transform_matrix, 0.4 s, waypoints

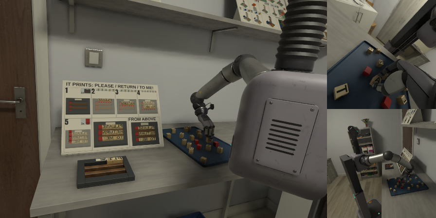R 296 -466 46, -12 -13 -98, -73 69 0, 8, tips 13 24 104, 13 52 106, 6 37 57, -8 34 50. Base. Camera 74 439 379, 46 -86 -23, -86 -49 10
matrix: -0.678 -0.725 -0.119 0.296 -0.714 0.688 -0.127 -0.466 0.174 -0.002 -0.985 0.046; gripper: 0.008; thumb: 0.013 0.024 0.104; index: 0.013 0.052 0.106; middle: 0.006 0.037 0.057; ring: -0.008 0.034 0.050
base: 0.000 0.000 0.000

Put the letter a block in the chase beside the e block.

matrix: -0.385 -0.922 -0.048 0.322 -0.907 0.387 -0.166 -0.416 0.171 -0.021 -0.985 0.073; gripper: 0.000; thumb: 0.014 0.034 0.101; index: 0.014 0.041 0.102; middle: 0.006 0.037 0.053; ring: -0.008 0.035 0.047
